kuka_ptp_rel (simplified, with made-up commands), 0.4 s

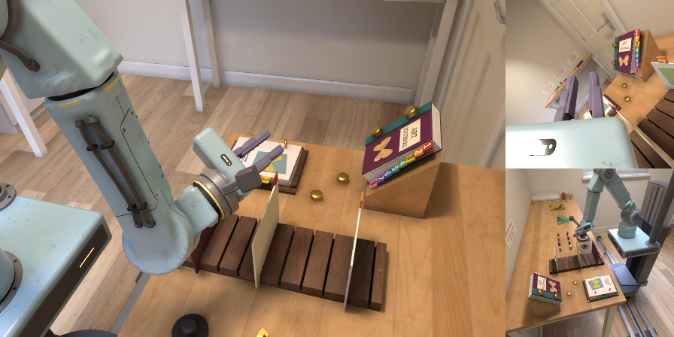R joints -16 36 -6 133 -6 -116 -98, 524 229 236, 54 83 17, 75 -38 -54, 18. Torso joints 495. Base. Camera 653 -213 611, -26 70 -66, 95 29 -6

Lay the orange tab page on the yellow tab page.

PTP_REL {A1 7.70, A2 5.93, A3 -8.25, A4 -21.10, A5 -21.23, A6 -1.70, A7 6.95}
